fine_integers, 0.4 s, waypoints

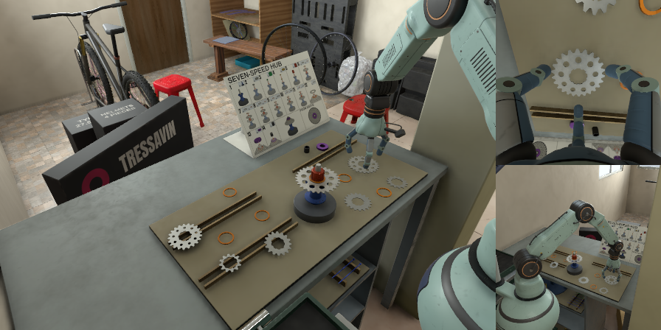R 465 -281 870, 0 1 -100, 37 93 1, 92, tips 0 -54 146, 46 27 147, -47 27 147. Base. Camera -4 570 1490, 65 -50 -58, -63 -77 -4
46544,-28063,87038,5948,30826,167,9186,0,-5420,14628,4644,2696,14670,-4656,2713,14660,0,0,0

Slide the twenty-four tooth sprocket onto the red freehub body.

46689,-28076,84634,6068,30772,-50,9189,0,-5429,14624,4671,2723,14670,-4646,2731,14676,2,5,0
